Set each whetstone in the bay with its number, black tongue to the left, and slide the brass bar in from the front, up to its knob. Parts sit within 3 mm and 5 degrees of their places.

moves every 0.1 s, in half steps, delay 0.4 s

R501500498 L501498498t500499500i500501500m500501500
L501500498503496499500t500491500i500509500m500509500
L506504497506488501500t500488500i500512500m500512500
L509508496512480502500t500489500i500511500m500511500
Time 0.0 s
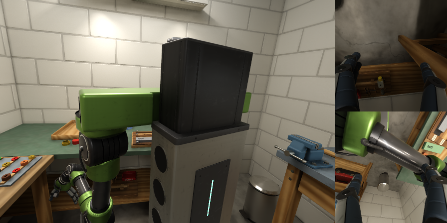C513 R555545463501599510438493578126t500425646i512574647m488574647e540563512 L355692440490599509401491493126t500575645i512426647m488426647e438648376

L514512494517472502500t500489500i500511500m500511500
L517514493521468502500t500489500i500511500m500511500
L520518492524466502500t500489500i500511500m500511500
L522518493526464502500t500489500i500511500m500511500
L523520492529464502500t500489500i500511500m500511500
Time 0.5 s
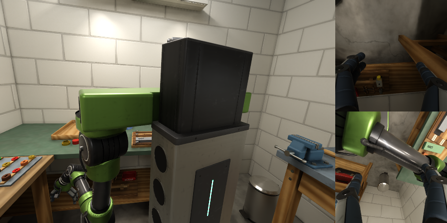C513 R555545463501600510438493578126t500425646i512574647m488574647e540563512 L356693440489599511401491487110t500564646i512437647m488437647e439648375

L524520493530462503500t500489500i500511500m500511500
L524522493530462503500t500489500i500511500m500511500
L524522493529462504500t500497500i500503500m500503500
L524522493532464504500t500488498i500509499m500509499
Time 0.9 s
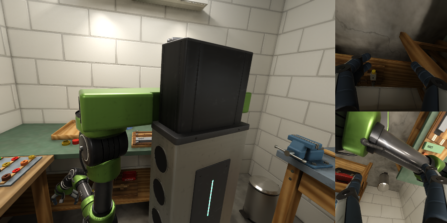C513 R555545463501600510438493578126t500425646i512574647m488574647e540563512 L359696439485596522406493467085t500552646i512449647m488449647e443649371

R499498497 L524522493532464504500t500497499i500502499m500502499
L524522493532464504500t500489498i500509499m500509499
L524522493529464504500t500502500i500500501m500500501
L523522492529464504500t500503501i500499501m500499501
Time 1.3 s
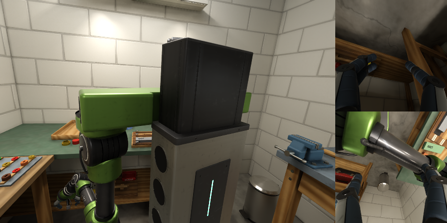C513 R555545463501600510438493578126t500425646i512574647m488574647e540563512 L363699439477591534416499446062t500540646i512461647m488461647e449650365

L524522493529464504500t500505501
L523520494529466502500
L522520493526468502500
L519518494524470502500
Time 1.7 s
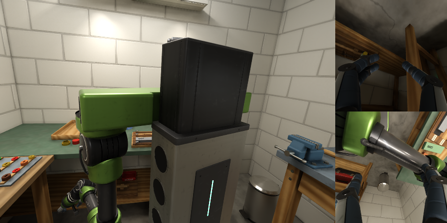C513 R555545463501600510438493578126t500425646i512574647m488574647e540563512 L366703438466583545430509430049t500532644i512467646m488467646e454650360

L516516495521474502500
L515512497520478501500
L511508497512484502500
hold
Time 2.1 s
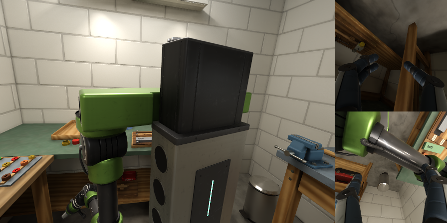C513 R555544463501600510438493578126t500425646i512574647m488574647e540563512 L370706437455574550445521419056t500537645i512464647m488464647e457650355

hold
hold
hold
R502496496 L498496499
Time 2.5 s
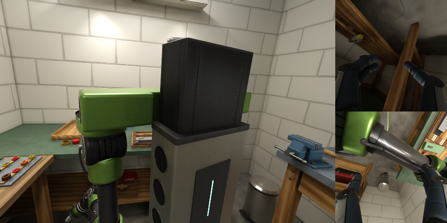C513 R555545463501600510438493578126t500425646i512574647m488574647e540563512 L373709436446567551457530415056t500537645i512464647m488464647e458649353

R502490496e500492500 L498488499e500490500
R501478498e500480500 L500478500e500478500
R499466497e498470499 L500466500e500466500
R499456497e497458501 L501456498e500456500
R499446497e497448501 L501446498e500450500
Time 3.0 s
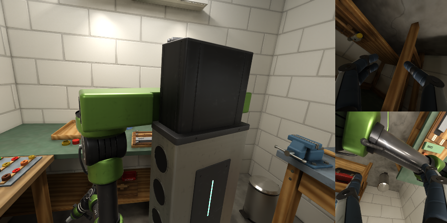C513 R555544463501600510438493578126t500425646i512574647m488574647e540563512 L373709436446567550458530414056t500537645i512464647m488464647e458649353

R501436498e497438501 L501436498e501446498
R501436498e497438501 L500436500e501446498
R501440498e498442499 L500442500e500448500
R499446497e498448499 L499448497e500448500
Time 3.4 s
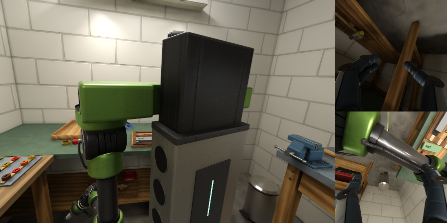C513 R555538463501600510438493578126t500425646i512574647m488574647e540558512 L373703436446567550458530414056t500537645i512464647m488464647e458645353

R499448497e498450499 L499448497e500448500
R500446496e498448499 L499446497e500448500
R500448496e498450499 L500448500e500448500
R502446496e498450499 L500448500e500448500
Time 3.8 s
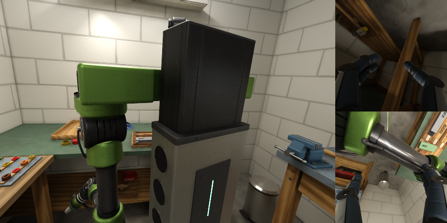C513 R555528463501599510438493578126t500425646i512574647m488574647e540547512 L373692436446567550458530415056t500537645i512464647m488464647e458635353

R501450498e498452499 L500450500e499448502
R501448498e498450499 L501446498e500448500
R499450497e498452499 L501448498e500448500
R499446497e498450499 L501446498e500448500
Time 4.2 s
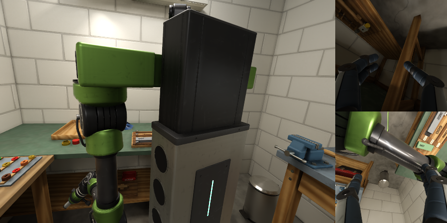C513 R555519463501600510438493578126t500425646i512574647m488574647e540538512 L373683436446567550458530414056t500537645i512464647m488464647e458626353

R499446497e498448499 L501448498e500448500
R499448497e498452499 L498450499e499448502
R499448497e498450499 L498448499e500448500
R502448496e498450499 L498448499e499448502
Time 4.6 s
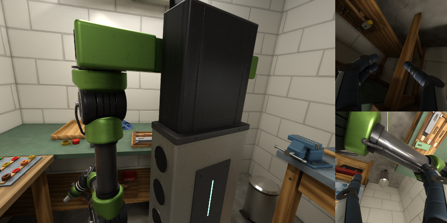C513 R555510463501599510438493578126t500425646i512574647m488574647e540529512 L373674436446567550458530414056t500537645i512464647m488464647e458617353

R502446496e498450499 L501446498e500448500
R502448496e498450499 L501448498e500448500
R499448497e498452499 L501448498e500448500
R499450497e498452499 L501448498e500448500
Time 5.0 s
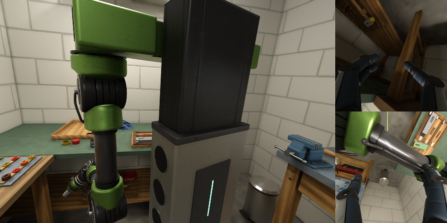C513 R555501463501600510438493578126t500425646i512574647m488574647e540520512 L373665436446567550458530414056t500537645i512464647m488464647e458608353

R499450497e498454499 L500450500e499448502
R499456497e498460499 L501456498e499448502
R500466496e498468499 L498466499e498456504
R502478496 L499478497e499470502
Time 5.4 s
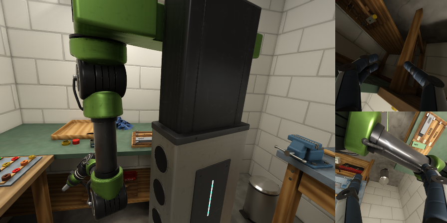C513 R555492463501600510438493578126t500425646i512574647m488574647e540511512 L373656436446567550458530414056t500537645i512464647m488464647e458599353

hold
R501496498
R499498497
hold
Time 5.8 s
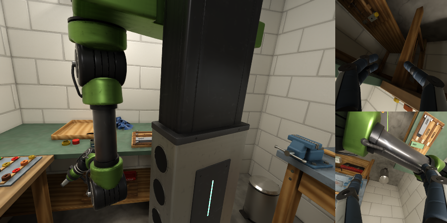C513 R555485463501600510438493578126t500425646i512574647m488574647e540503512 L373649436446567550458530414056t500537645i512464647m488464647e458590353

hold
hold
hold
R501490498e498494499 L500492500e500494500
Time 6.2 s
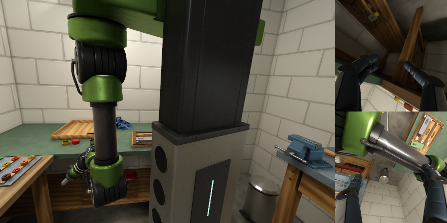C513 R555484463501600510438493578126t500425646i512574647m488574647e540503512 L373649436446567550458530414056t500537645i512464647m488464647e458589353

R501480498e498484499 L500482500e500484500
R499468497e498472499 L500468500e500470500
R500458496e498460499 L501458498e500458500
R500448496e497450501 L501448498e500450500
R500438496e497440501 L501438498e501448498
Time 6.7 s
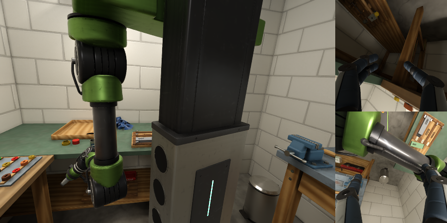C513 R555483463501600510438493578126t500425646i512574647m488574647e540502512 L373648436446567550458530414056t500537645i512464647m488464647e458589353

R500438496e497440501 L499438497e500448500
R499440497e497442501 L499440497e500448500
R501444498e498448499 L499444497e500448500
R501446498e498450499 L501446498e500448500
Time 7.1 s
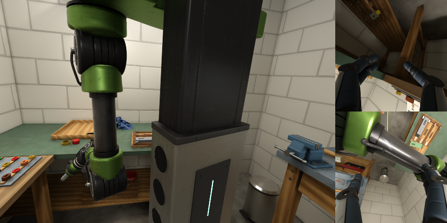C513 R555476463501600510438493578126t500425646i512574647m488574647e540496512 L373641436446567550458530414056t500537645i512464647m488464647e458582353

R502450496e498452499 L501450498e499448502
R500448496e498450499 L501448498e499448502
R500446496e498448499 L499446497e499448502
R499446497e497450501 L498446499e499448502
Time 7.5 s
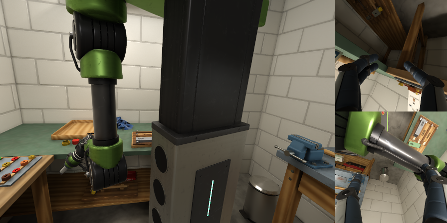C513 R555466463501600510438493578126t500425646i512574647m488574647e540485512 L373630436446567550458530414056t500537645i512464647m488464647e458573353

R499446497e497450501 L499446497e500448500
R499450497e498452499 L501450498e499448502
R500448496e498450499 L501448498e500448500
R502450496e498452499 L501450498e499448502
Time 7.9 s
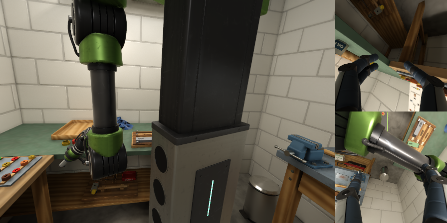C513 R555457463501600510438493578126t500425646i512574647m488574647e540476512 L373621436446567550458530414056t500537645i512464647m488464647e458564353

R502448496e498450499 L501448498e499448502
R501448498e498450499 L499448497e499448502
R499444497e497448501 L499446497e499448502
R499446497e496450500 L499448497e499448502
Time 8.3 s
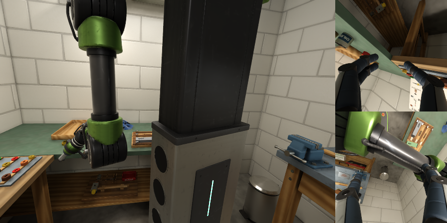C513 R555448463501600510438493578126t500425646i512574647m488574647e540467512 L373612436446567550458530414056t500537645i512464647m488464647e458555353

R500446496e497448501 L500444500e499448502
R500448496e498452499 L501448498e499448502
R500448496e498450499 L501446498e499448502
R500448496e498452499 L501450498e499448502
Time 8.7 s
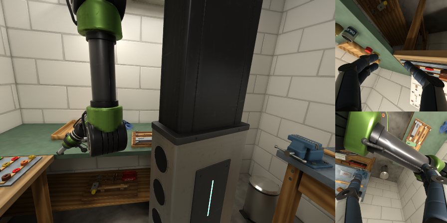C513 R555439463501600510438493578126t500425646i512574647m488574647e540458512 L373603436446567550458530414056t500537645i512464647m488464647e458546353

R500454496e498456499 L499454497e499448502
R500462496e498466499 L499462497e498452504
R499474497 L499474497e498466504
hold
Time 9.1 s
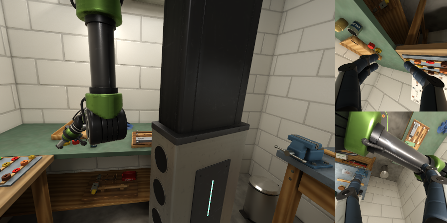C513 R555430463501600510438493578126t500425646i512574647m488574647e540449512 L373594436446567550458530414056t500537645i512464647m488464647e458537353

hold
hold
hold
B501496498
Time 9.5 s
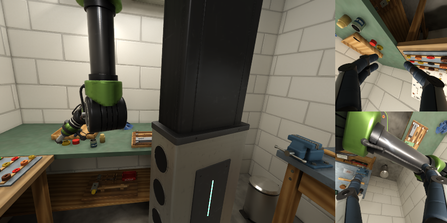C513 R555424463501600510438493578126t500425646i512574647m488574647e540442512 L373588436446567550458530414056t500537645i512464647m488464647e458529353

B503489494
B506479489
L505496503 B508471485
B510462480
B511455476
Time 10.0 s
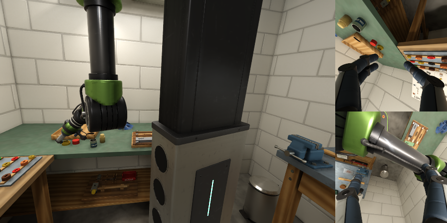C513 R555423463502599510438493578126t500425646i512574647m488574647e540442512 L373588437446567551458530415056t500537645i512464647m488464647e458528353

B512449473
B513445471
B515440469
B516437467
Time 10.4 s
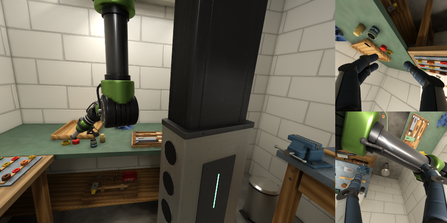C513 R568423470502599510442493581126t500425646i512574647m488574647e554442519 L386588453448567553453530417056t500537645i512464647m488464647e465528364

B516434465
B515433464
B516433465
B516435466
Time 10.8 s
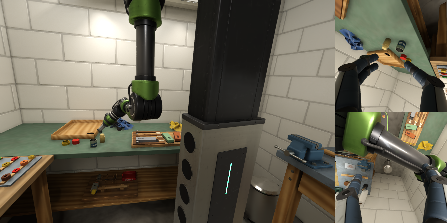C513 R594423482503599510449493586126t500425646i512574647m488574647e583442531 L411588480453567557447530421056t500537645i512464647m488464647e482528383

B515438467
B514442468
B513446471
B512452475
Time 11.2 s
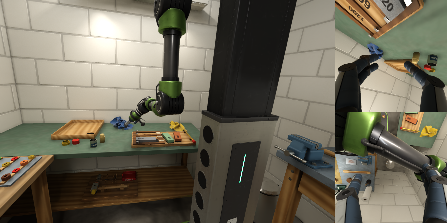C513 R626424493504600509458493591126t500425646i512574647m488574647e619442542 L443588509459567562439530427056t500537645i512464647m488464647e503528405

B510459479
B509467482
B507474486
B505482490
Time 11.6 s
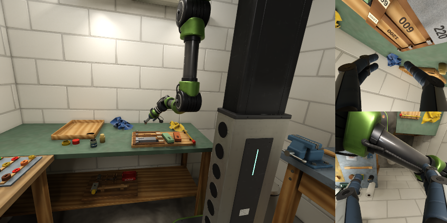C513 R654424499504600509466493594126t500425646i512574647m488574647e652441549 L473588532464567565433530432056t500537645i512464647m488464647e525528423

B502491495
hold
hold
hold
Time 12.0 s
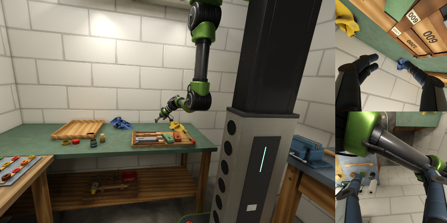C513 R670424501505600509471493595126t500425646i512574647m488574647e671441552 L490588543468567567429530436056t500537645i512464647m488464647e538528433

hold
hold
L498502495496496495500
L491506486492490489500
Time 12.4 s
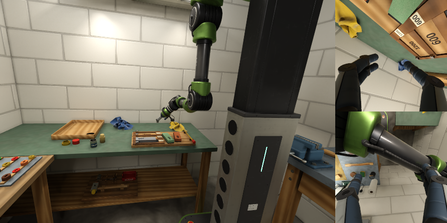C513 R670423501505599509471493596126t500425646i512574647m488574647e674441552 L492588543468567567429530436056t500537645i512464647m488464647e540528435

L482510479489484483500
L477514474485480476500
L473518470483478473500
L472520467482476470500
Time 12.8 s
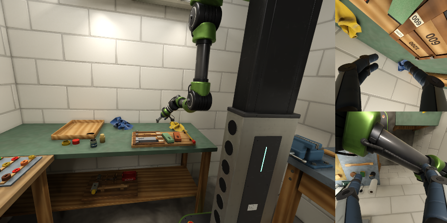C513 R671423501505600509471493596126t500425646i512574647m488574647e675442552 L492588543468568566430530435056t500537645i512464647m488464647e540528435

L470520466480476469500
L469522465481474467500
L467522464479474466500
L466522462479472466500
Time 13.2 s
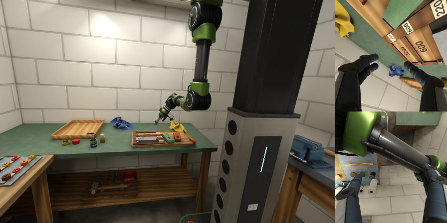C513 R670423501505600509471493596126t500425646i512574647m488574647e675442552 L488591539471578556443533425056t500537645i512464647m488464647e540529439

L466522462479472466500
L466524462479472466500
L466524462479472466500
L464524461479472466500
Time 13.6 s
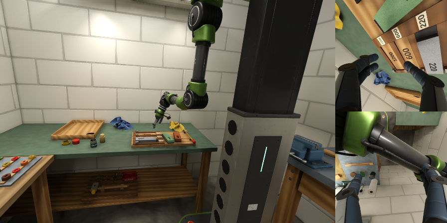C513 R671423501505600509471493596126t500425646i512574647m488574647e675442552 L483595533478587544459533415056t500537645i512464647m488464647e538529446

L466524462479474466500
L465524463479474466500
L467522464480474469500
L469522465480474469500
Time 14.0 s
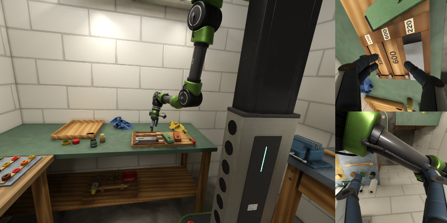C513 R670423501505600509471493596126t500425646i512574647m488574647e675442552 L477600526493595529483527405056t500537645i512464647m488464647e532528454

L470520466481476472500
L473518470485480474500
L477514474486484479500
L483512477489486483500
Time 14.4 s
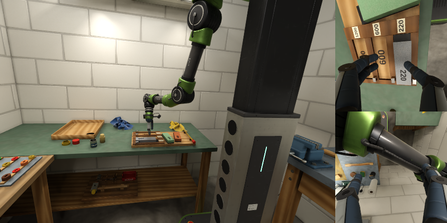C513 R670423501505600509471493596126t500425646i512574647m488574647e675442552 L472604520508598517503517402056t500537645i512464647m488464647e523526463

hold
hold
hold
L501498498500500500500
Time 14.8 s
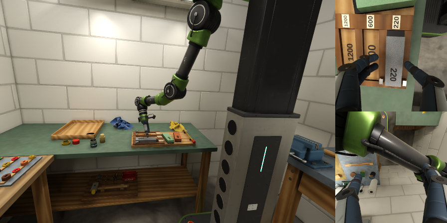C513 R670423501505599509471493596126t500425646i512574647m488574647e675442552 L468608515522597510517506402056t500537645i512464647m488464647e512522470

hold
hold
hold
hold
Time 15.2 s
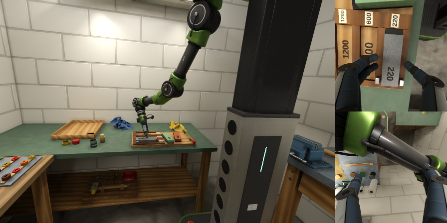C513 R670423501505599509471493596126t500425646i512574647m488574647e675442552 L467608513524597509520504402056t500537645i512464647m488464647e508520472

hold
L500498496
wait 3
L499520497
L499542497
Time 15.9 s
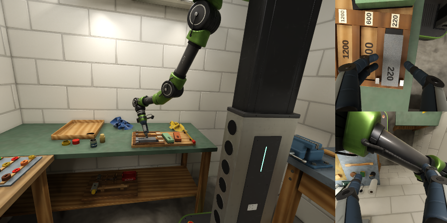C513 R670423501505600509471493596126t500425646i512574647m488574647e675442552 L467608513524597508520504402056t500537645i512464647m488464647e508520472

L499550497
L499540497500498500500t500497500i500503499m500503499
L501526498t500496499i500504499m500504499
L501514498t500497500i500503500m500503500
L501504498500500500500t500495500i500504500m500504500
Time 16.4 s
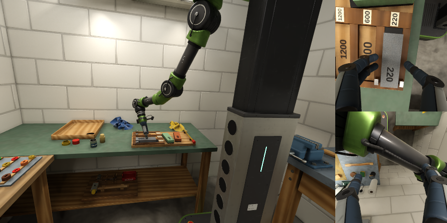C513 R670423501505599509471493596126t500425646i512574647m488574647e675442552 L466611513524597508520504402056t500537645i512464647m488464647e507519473

L501500498t500500501i500500501m500500501
L501498498
Lt500496499i500503499m500503499
Lt500486497i500511498m500511498
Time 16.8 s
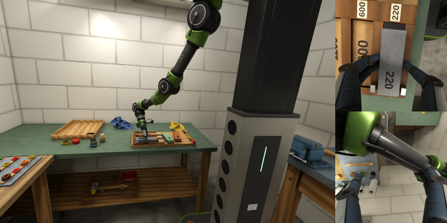C513 R670423501505600509471493596126t500425646i512574647m488574647e675442552 L466617513525597508521503402050t500534645i512467646m488467646e503516476

Lt500478494i500518496m500517496
Lt500476492i500519495m500519495
Lt500476492i500520495m500520495
hold
hold
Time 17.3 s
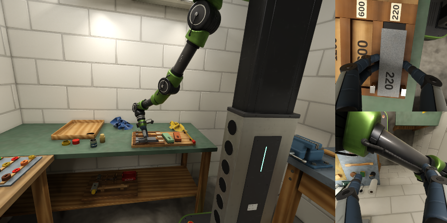C513 R670423501505599509471493596126t500425646i512574647m488574647e675442552 L466618513525597508521503402046t500532645i512468646m488468646e503516477

hold
hold
L501496498
hold
L501496498
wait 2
L501478498
L501460498
L498448499500494500500
L498452499502486501500
L495460502504474502500
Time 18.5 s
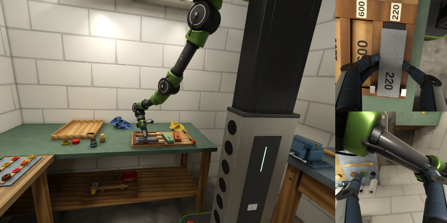C513 R670423501505599509471493596126t500425646i512574647m488574647e675442552 L466618513525597508520503402044t500530645i512469646m488469646e503516476

L493474501504466502500
L491482504505460503500
L491488504505456503500
L491490504505452503500
